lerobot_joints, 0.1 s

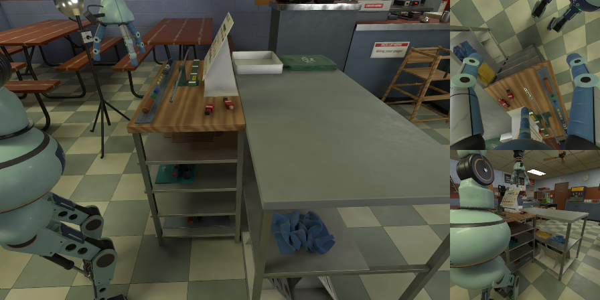R joints 17 -7 116 2 64 -108, 332 -96 1135, 0 0 -100, 0 100 0, 142, tips 0 -82 147, 71 41 147, -71 41 147. Torso joints 286. Base. Camera 100 -922 1332, 49 66 -56, 80 -60 0
{"j1.pos": 16.8, "j2.pos": -6.5, "j3.pos": 116.0, "j4.pos": 2.4, "j5.pos": 63.6, "j6.pos": -107.7, "grip.pos": 100, "thumb_x.pos": 0.0, "thumb_y.pos": -81.8, "thumb_z.pos": 146.7, "index_x.pos": 70.7, "index_y.pos": 40.7, "index_z.pos": 146.7, "middle_x.pos": -70.7, "middle_y.pos": 40.7, "middle_z.pos": 146.7, "t1.pos": 285.7, "forward.pos": 0.0, "left.pos": 0.0, "turn_left.pos": 0.0}

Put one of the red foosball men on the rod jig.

{"j1.pos": 16.7, "j2.pos": -6.5, "j3.pos": 116.0, "j4.pos": 2.3, "j5.pos": 63.6, "j6.pos": -107.6, "grip.pos": 100, "thumb_x.pos": 0.0, "thumb_y.pos": -81.8, "thumb_z.pos": 146.7, "index_x.pos": 70.7, "index_y.pos": 40.7, "index_z.pos": 146.8, "middle_x.pos": -70.7, "middle_y.pos": 40.7, "middle_z.pos": 146.8, "t1.pos": 285.7, "forward.pos": 6.3, "left.pos": 28.3, "turn_left.pos": -1.9}
